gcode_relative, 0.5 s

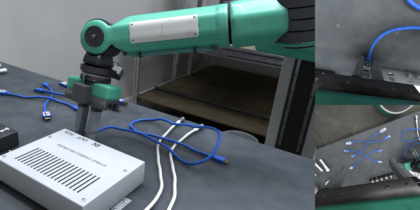R 515 -464 297, 0 0 -100, 0 100 0, 110. L 671 -217 21, 26 4 -97, -16 99 0, 19. Camera 1032 272 333, -72 -59 -36, -66 75 8

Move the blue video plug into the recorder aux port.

T1 G91 G1 X-0.4 Y0.1 Z0.1
T2 G91 G1 X9.6 Y1.8 Z0.5 A0.0 B0.0 C0.0 S0.4
